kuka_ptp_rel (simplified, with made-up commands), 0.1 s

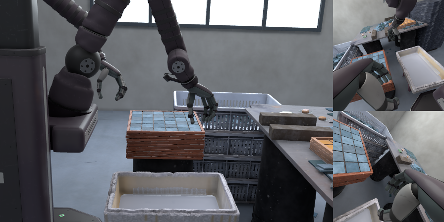R joints 64 3 -1 133 27 -11 -48, 189 -610 698, -13 -7 -99, 61 -79 -3, 50, tips 15 10 140, 21 74 140, 4 75 140, -12 75 136, -27 78 121. L joints -45 46 11 105 22 29 -39, 303 -252 754, -37 6 -93, -13 98 11, 50, tips 15 -10 140, 21 -74 140, 4 -75 140, -12 -75 136, -27 -78 121. Torso joints 356. Camera -1163 -422 1100, 96 -4 -26, -4 -100 3

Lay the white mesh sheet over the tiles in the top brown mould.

R: PTP_REL {A1 0.59, A2 1.77, A3 -0.27, A4 -0.58, A5 0.20, A6 -1.71, A7 1.27}
R: GRIP(49.9)
L: PTP_REL {A1 0.03, A2 2.57, A3 1.82, A4 -1.39, A5 -0.66, A6 0.81, A7 -1.81}
L: GRIP(50.0)
